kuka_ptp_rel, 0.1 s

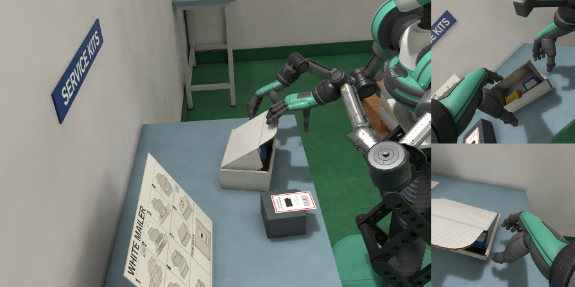R joints 13 23 -14 122 20 -81 51, 488 -142 964, 11 41 -90, 96 -28 -1, 70, tips 15 4 125, 21 89 126, 4 89 125, -12 90 122, -27 91 109. L joints 62 41 -72 135 20 -85 70, 423 21 1034, 28 -7 -96, -93 23 -29, 96, tips 15 12 123, 21 -101 126, 4 -106 125, -13 -107 122, -28 -104 102. Torso joints 319. Base. Camera 595 1316 1830, 4 -83 -55, -100 0 -7

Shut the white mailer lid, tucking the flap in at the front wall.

R: PTP_REL {A1 1.17, A2 -0.66, A3 -0.83, A4 -1.86, A5 -0.07, A6 0.03, A7 -0.20}
R: GRIP(70.3)
L: PTP_REL {A1 -0.33, A2 1.18, A3 0.09, A4 0.24, A5 -0.24, A6 1.24, A7 -0.31}
L: GRIP(91.8)
L: SET_thumb({thumb_x 0.0, thumb_y -2.5, thumb_z 0.4})
L: SET_index({index_x -0.1, index_y 3.1, index_z 0.8})
L: SET_middle({middle_x 0.0, middle_y 2.5, middle_z 0.0})
L: SET_ring({ring_x 0.0, ring_y 2.6, ring_z 0.0})
L: SET_little({little_x -0.1, little_y 1.5, little_z 1.0})
